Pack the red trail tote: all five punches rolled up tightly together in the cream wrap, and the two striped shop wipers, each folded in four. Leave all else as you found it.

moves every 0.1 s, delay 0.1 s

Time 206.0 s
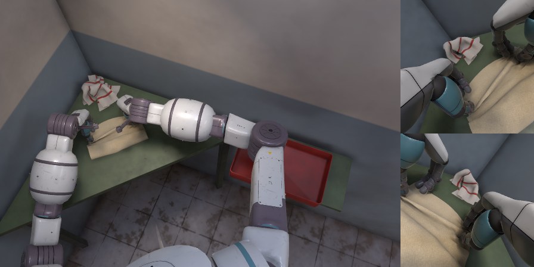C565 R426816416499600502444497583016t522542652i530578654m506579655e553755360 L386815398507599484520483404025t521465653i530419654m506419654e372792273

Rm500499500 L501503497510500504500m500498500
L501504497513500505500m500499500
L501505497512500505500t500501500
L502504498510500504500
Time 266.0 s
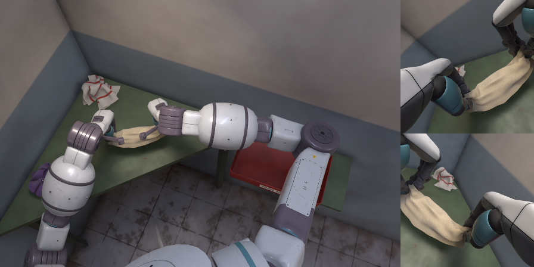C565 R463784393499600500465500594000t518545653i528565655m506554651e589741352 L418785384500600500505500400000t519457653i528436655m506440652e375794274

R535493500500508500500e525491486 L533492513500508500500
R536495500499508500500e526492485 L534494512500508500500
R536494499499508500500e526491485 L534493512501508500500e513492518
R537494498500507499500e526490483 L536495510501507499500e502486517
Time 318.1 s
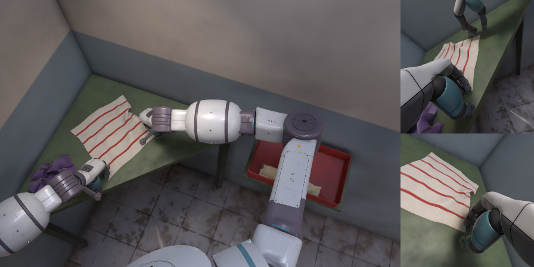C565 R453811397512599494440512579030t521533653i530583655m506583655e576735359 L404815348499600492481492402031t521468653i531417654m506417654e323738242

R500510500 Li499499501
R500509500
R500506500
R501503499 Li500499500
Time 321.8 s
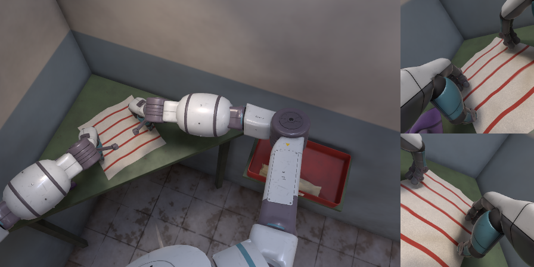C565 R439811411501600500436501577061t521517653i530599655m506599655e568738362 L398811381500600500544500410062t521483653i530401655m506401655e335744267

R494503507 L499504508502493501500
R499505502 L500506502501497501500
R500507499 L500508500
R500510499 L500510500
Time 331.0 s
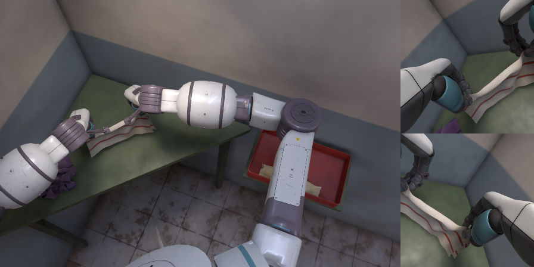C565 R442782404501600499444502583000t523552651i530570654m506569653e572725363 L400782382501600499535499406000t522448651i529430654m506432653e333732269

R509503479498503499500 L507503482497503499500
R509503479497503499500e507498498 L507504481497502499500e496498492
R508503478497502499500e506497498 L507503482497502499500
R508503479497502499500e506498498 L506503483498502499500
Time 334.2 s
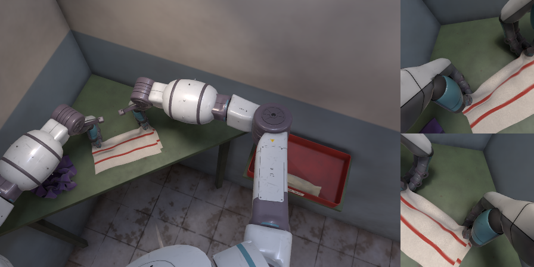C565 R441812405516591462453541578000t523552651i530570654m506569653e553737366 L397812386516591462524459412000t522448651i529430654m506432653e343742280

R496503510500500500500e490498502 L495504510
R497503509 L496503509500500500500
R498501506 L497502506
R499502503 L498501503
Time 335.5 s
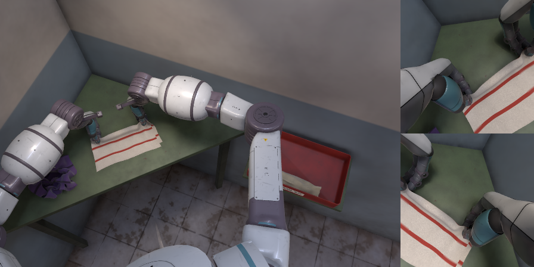C565 R438814411517591461453542578000t523552651i530570654m506569653e548737366 L395813392516591462524459412000t523448651i530430654m506432653e346742284

R499498502t499464503i500531501m500533501 L499498502t499526502i500480500m500480501
Rt499468501 Lt499523502i500482501m500484501
R500500501i500518499m500515500 L499499501
R500502502499500500500i500514499m500511500 L499499502t500504500i500498500
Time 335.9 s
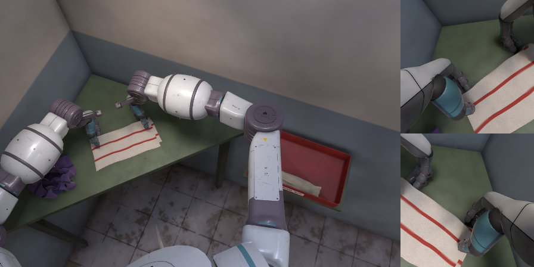C565 R438812411517591462453541578060t522518654i530596655m506600654e547736367 L394812392516591462524459412039t522471653i530411654m506412654e346742284

R499502502i500513500m500509501 L499498503
R499502502i500510500 L500498503
R500502501
R500502501 L499499502
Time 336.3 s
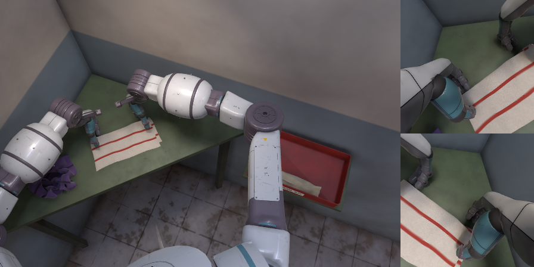C565 R438811412517591462453541578077t521510653i530607654m506608654e547736367 L394811393516591462524459412046t521475653i530409654m506409654e346741284

R499501502 L499498502
R499495502500498501500m500502501 L499495502
R499487501501496503500i500502500 L499492501501500500500
R499480500502493504500i500497500m500497500 L499487500502500501500
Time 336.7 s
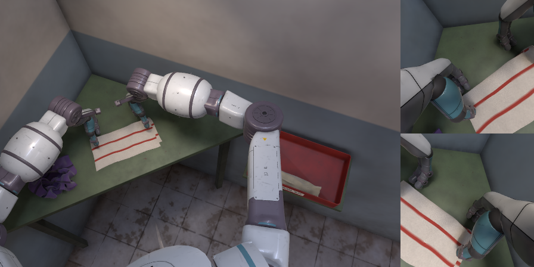C565 R437810413517591462452541578081t521510653i530612654m506610655e547736367 L394811393516591462524459412046t521475653i530409654m506409654e346741285

R498478498503490505500i500494500m500496499 L499483500503500501500
R496485494503487505500m500496499 L498482500503501501500e494489496
R495495492502486504500m500498500 L497483500503501501500
R495502491502486504500e505501499 L497483500503501501500
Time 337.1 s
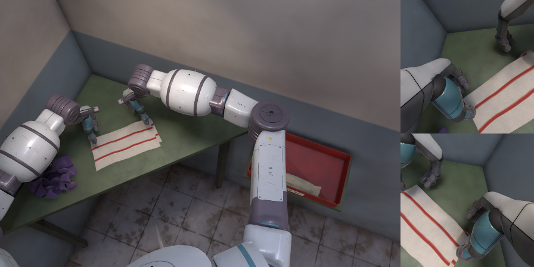C565 R436802412515593468439534572076t521510653i530607654m506607654e551734366 L393804394515592465524462411046t521475653i530409654m506409654e344738283

R494503491502486504500 L498485498503501501500
R495501491502486504500i500499500 L497486493504502501500
R495501490501486504500 L495490488504502501500
R495501490501486504500 L493492485504503500500
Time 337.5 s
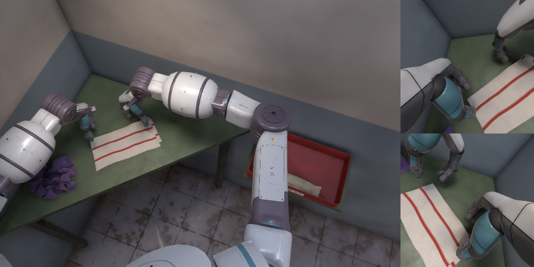C565 R434803409516595474424529558076t521510653i530606654m506606655e553735366 L392798393513594469523467408046t521475653i530409654m506409654e341735280

R494500491502486504500 L493493484503503500500
R495500491502486504500 L493493484503503501500
R495501491502486504500 L494493485504504501500
R496502491502486504500 L494492485504504500500
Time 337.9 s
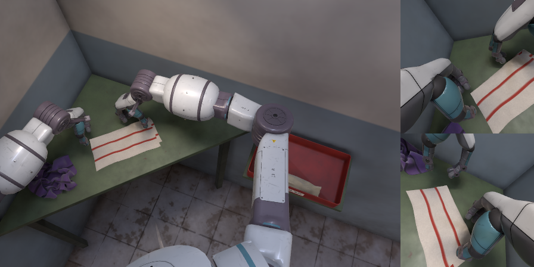C565 R432803405515597480412523542075t521510653i530606654m506606655e554737365 L389795387510596474520473406046t521475653i530409654m506409654e335734272

R495501491502486504500 L494492485503503500500
R495501491502485504500e501503499 L493492485503503501500
R495501491501485504500 L494493485503503501500
R495501491501486504500 L494493484504503500500
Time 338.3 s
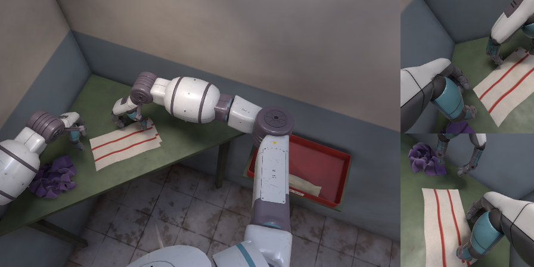C565 R430804401513598486404516523075t521510653i530605654m506606655e555739365 L386791381508598479515479404046t521475653i530409654m506409654e331734264

R495501491502486504500 L494493484504504500500e489495479
R495502490502486504500 L493493484503504500500
R495501491502486504500 L493492485503503501500
R495501491502486504500 L494492485504503501500
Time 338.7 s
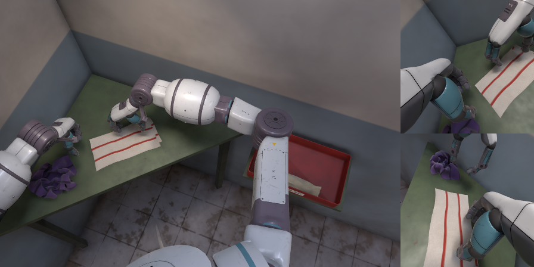C565 R428804398510599492401510503075t521510653i530605654m506606655e555742364 L384788374506599485510484402046t521475653i530409654m506409654e326732256

R495501491501486504500 L495493486504503500500
R496502491501486504500 L495495488502503500500
R495501492502486504500 L496496491501502500500
R495501491502485504500e495504500 L498498495501501500500
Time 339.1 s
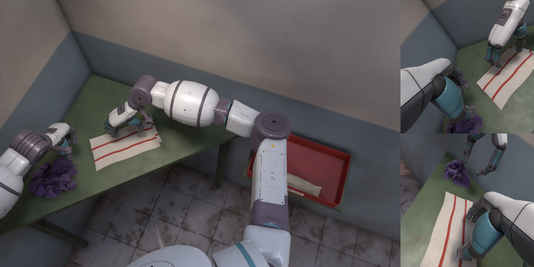C565 R426805394505600496402504483075t521510653i530605654m506606655e554745363 L381786369504599490506489401046t521475653i530409654m506409654e323731248

R496502491502486503500
R497501494501489503500
R498501495501492502500
hold
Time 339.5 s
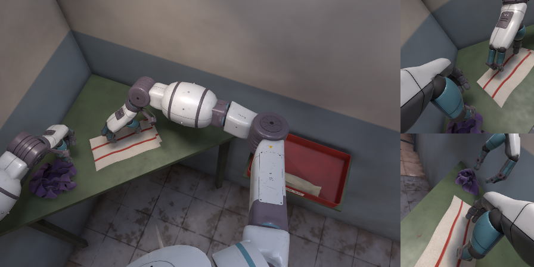C565 R424805391500600499407499464075t521510653i530605654m506606655e552747363 L380785367504599491505490401046t521475653i530409654m506409654e322731246

R499500499500498500500
hold
hold
R500504500
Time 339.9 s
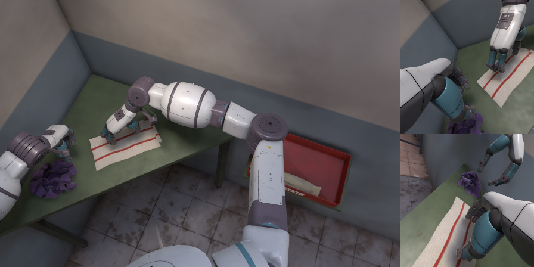C565 R423805390499600500408499460075t521510653i530605654m506606655e551747363 L381785367504599490505490401046t521475653i530409654m506409654e322731246

R500508500
R500513500
R500516500
R500518499
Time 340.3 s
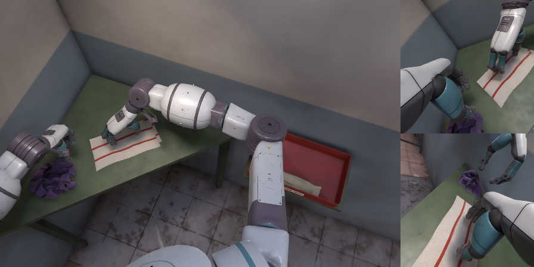C565 R423808390499600499408499460075t521510653i530605654m506606655e551749363 L380785367504599490505490401046t521475653i530409654m506409654e322731246

R500518500
R500514500e500503499
R500510500
R501505500
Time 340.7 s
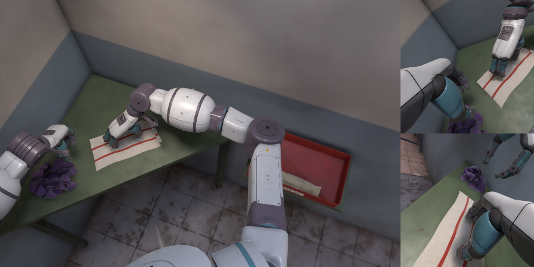C565 R423815390499600499408499460075t521510653i530605654m506606654e550752362 L381785367504599490505490401046t521475653i530409654m506409654e322731246

hold
Rt501501500
hold
Rt501502500i500497500m500498500 L500500501
Rt500504500m500499500
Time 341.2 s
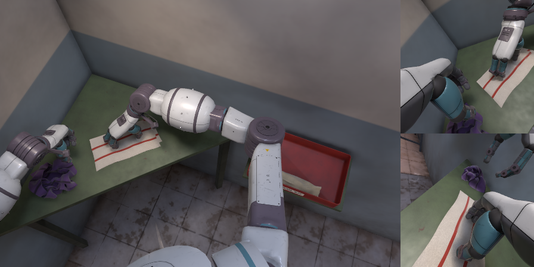C565 R423815390499600500408499460075t521510653i530605654m506606654e550752362 L381785367504599491505490401046t521475653i530409654m506409654e322731246

R503505501t501512500i500492500m500496500
R504504501t501523498i500486499m500492499
R504504501t502529496i500482498m500489498
R503505501t502525496i500484498m500489499
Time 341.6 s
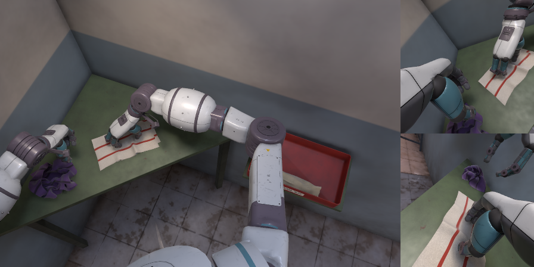C565 R424815390499600500408499461051t521525652i530593654m506599654e551752362 L381785367504599491505490401046t521475653i530409654m506409654e322731246

R503504501t501512498m500491500
R503503501t500501501m500494501
R504502501t499496502i500499501m500496501
R504503501t499493502i500502501m500500501
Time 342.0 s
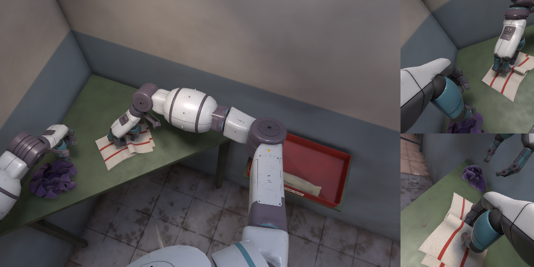C565 R425816391498600500408498461023t523541650i530581652m506588653e552752362 L381785367504599491505490401046t521475653i530409654m506409654e322731246

R504503501t499490502i500505502
R504503502t499487502i500507501m500502501
R504503502t500491502i500503501m500499501
R504504502t500493502i500502501
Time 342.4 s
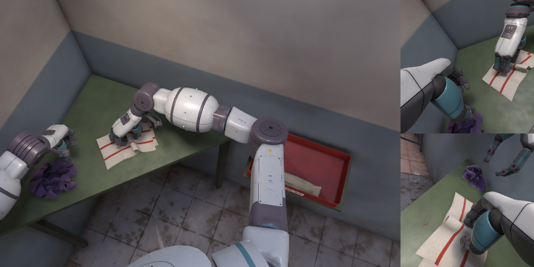C565 R426815391499600500408499460035t521532652i530587654m506589654e553752361 L381785367504599491505490401046t521475653i530409654m506409654e322731246

R504504501t500498501m500499500
R505505502t500500501i500497500m500497500
R505505502t501507499i500494499m500497499
R505505502t502517496i500487497m500494498
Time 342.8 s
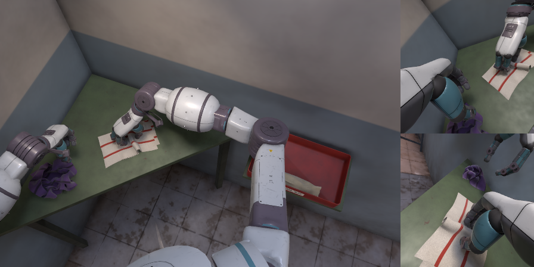C565 R427815392499600500408499460032t521533653i530586655m506586654e553752361 L381785367504599491505490401046t521475653i530409654m506409654e322731246

R504504501t502524493i500483495m500491497
R504504501t502520494
R504503501i500489497m500494499
R504501501t501509497i500492498m500496500
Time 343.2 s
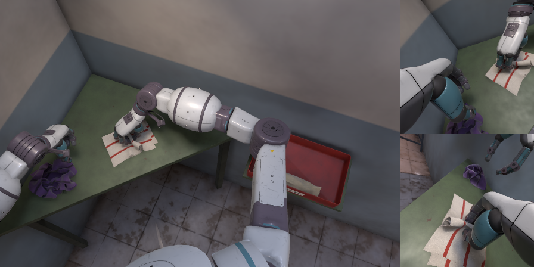C565 R429816393499600500408499460003t523552648i530573651m506577651e555752361 L381785368504599490505490401046t521475653i530409654m506409654e322731246

R503502501t501509497m500496500
R503502502t501511497i499490498m500496500
R503502502t501512496i499489497m500496499
R504502502i499488496m500496499
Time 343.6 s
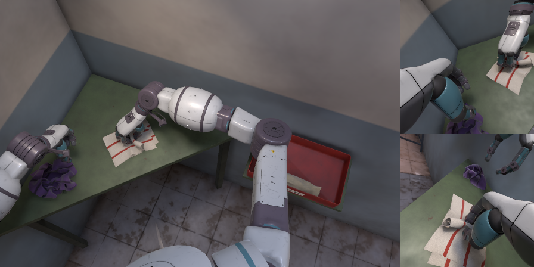C565 R430816393498600499408498461001t523552649i530573653m506573652e555752361 L381785367504599491505490401046t521475653i530409654m506409654e322731246

R504503501t502514495i500487496m500495499
R504503501
R503503501i500486496
R503503501t502515494i499485495m500496499
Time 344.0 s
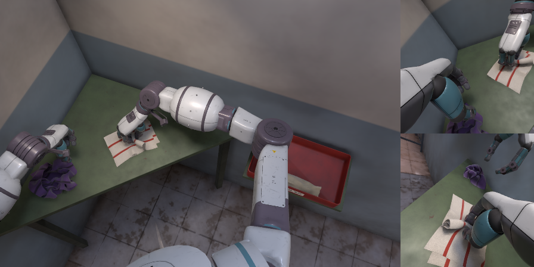C565 R431815393498600499408498461000t523552650i530572653m506571652e556752361 L381785367504599491505490401046t521475653i530409654m506409654e322731246

Rt502516494
Rm500496499
Rt502517494i500485495
Ri500484494
Rt502517493m500495498
hold
Rt502518493
Ri499483494
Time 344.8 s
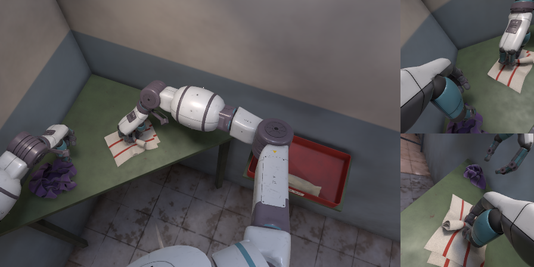C565 R432815394498600499408498461000t522552651i530572654m505569652e557752361 L381785367504599491505490401046t521475653i530409654m506409654e322731246

hold
R500500500
R500495500m501495498
R500488501
R500482501t502519492e503489503
R501479500e503487503
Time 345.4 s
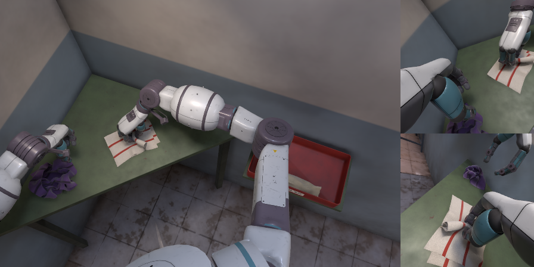C565 R432813394499600499408499460000t522552651i530572654m506569652e557751361 L381785368504599490505490401046t521475653i530409654m506409654e322731246

R501479499500501500500
R500479498
R500481496500502500500
R500480496500502500500
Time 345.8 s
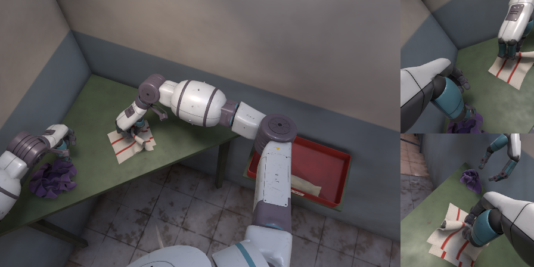C565 R432804393499600500408499461000t522552651i530572654m506569652e558747362 L381785367504599490505490401046t521475653i530409654m506409654e322731246

R500480496500502499500
R500480497499502499500
R500480496499502500500e504489502
R501481497500502500500
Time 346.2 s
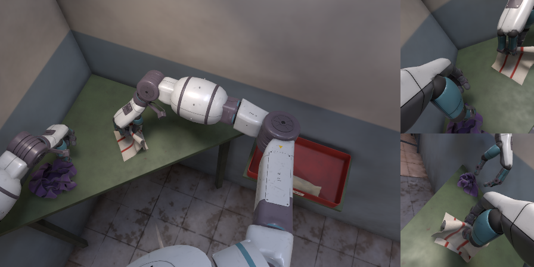C565 R432796392499600500407499464000t522552651i530572654m506569652e560743363 L381785368504599490505490401046t521475653i530409654m506409654e322731246

R501480497500502500500
R500481496500503500500
R500480496
R500480496500502499500
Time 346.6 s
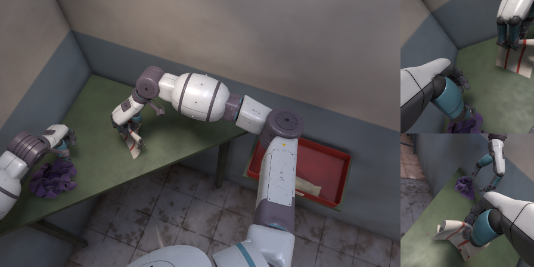C565 R432788390499600500405499467000t522552651i530572654m506569652e562739363 L381785368504599490505490401046t521475653i530409654m506409654e322731246

R500481497500502499500
R500485498500502500500
R501489498e503492501
R501494499
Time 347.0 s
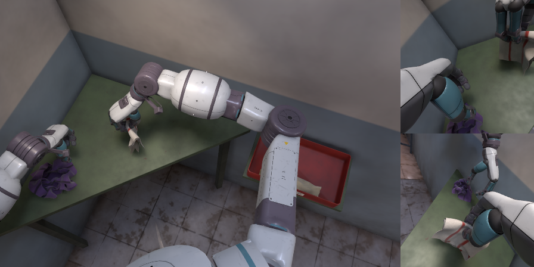C565 R432780389500600500405500470000t522552651i530572654m506569652e563736364 L380785368504599490505490401046t521475653i530409654m506409654e322731246

R500498500
hold
hold
hold
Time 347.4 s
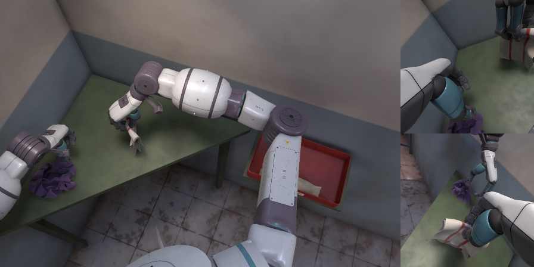C565 R433779389500600500405500470000t522552651i530572654m506569652e563734364 L381785368504599490505490401046t521475653i530409654m506409654e322731246

hold
hold
hold
hold
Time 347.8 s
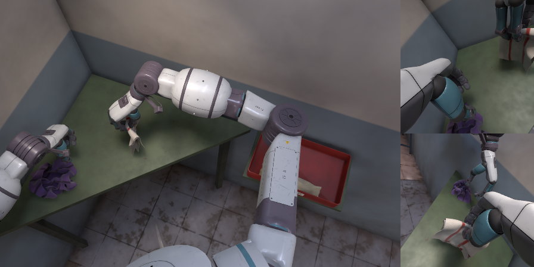C565 R433779389500600500405500470000t522552651i530572654m506569652e563734364 L381785368504599490505490401046t521475653i530409654m506409654e322731246

hold
hold
hold
hold
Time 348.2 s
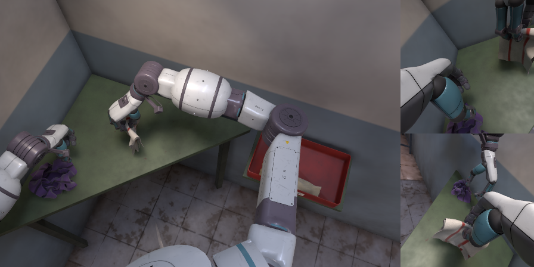C565 R433779389500600500405500470000t522552651i530572654m506569652e563734364 L381785368504599490505490401046t521475653i530409654m506409654e322731246

hold
hold
hold
hold
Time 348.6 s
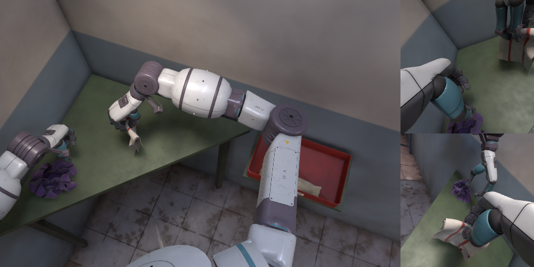C565 R433779389500600500405500470000t522552651i530572654m506569652e563734364 L381785368504599490505490401046t521475653i530409654m506409654e322731246

hold
hold
R507499498500502500500
R516498496501504500500
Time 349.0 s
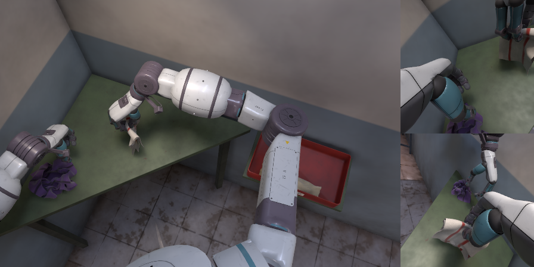C565 R433779389500600500405500470000t522552651i530572654m506569652e563734364 L381785368504599490505490401046t521475653i530409654m506409654e322731246

R527496493501506501500
R534495491501507501500
R537495490501508501500
R537495490501508501500e542492483
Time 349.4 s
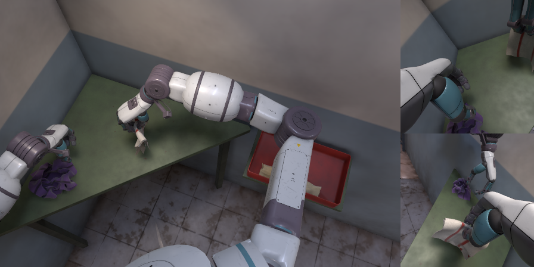C565 R442778386499600502403500478000t522552651i530572654m506569652e575734360 L380785368504599490505490401046t521475653i530409654m506409654e322731246

R536495490501508501500e541490482
R536494491501508501500i500483493
R537495491501508501500
R537495491501508501500m500495498
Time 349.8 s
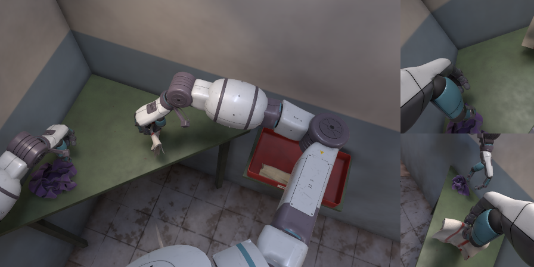C565 R459775382498600504400498491000t522552651i531572654m506569652e596730350 L380785368504599490505490401046t521475653i530409654m506409654e322731246

R537495490501508500500
R536495491501508500500
R536495492501508501500
R537497495501507501500
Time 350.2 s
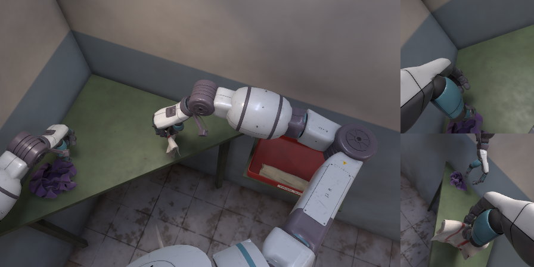C565 R473774379498600506400498501000t522552651i531571654m506569653e608727343 L381785368504599491505490401046t521475653i530409654m506409654e322731246

R538498499501506501500
R538499503501505501500e528487472
R538499505501505501500
R537499505501505501500
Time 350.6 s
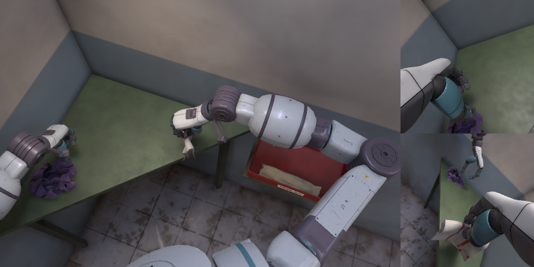C565 R488773378496600509401496511000t522552651i531571654m506569653e621723330 L381785367504599491505490401046t521475653i530409654m506409654e322731246

R537499505501505502500
R538499505502505501500
R538499505502505501500
R538499504501505501500
